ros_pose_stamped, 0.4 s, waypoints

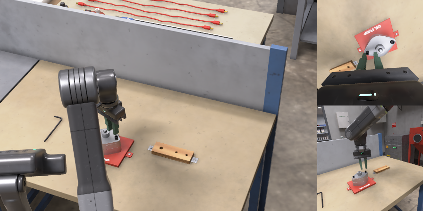R 543 214 118, 0 0 -100, 34 94 0, 21. Base. Camera -619 -512 1443, 67 31 -67, 38 -92 -5
pose: {position: {x: 0.5426, y: 0.2136, z: 0.1178}, orientation: {x: 0.172, y: 0.985, z: 0.002, w: 0.001}}
gripper: {position: 0.0209}
base: {forward: 0.0000, left: 0.0000, turn_left: 0.000}

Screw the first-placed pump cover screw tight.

pose: {position: {x: 0.5427, y: 0.2028, z: 0.1038}, orientation: {x: -0.123, y: 0.992, z: 0.001, w: -0.001}}
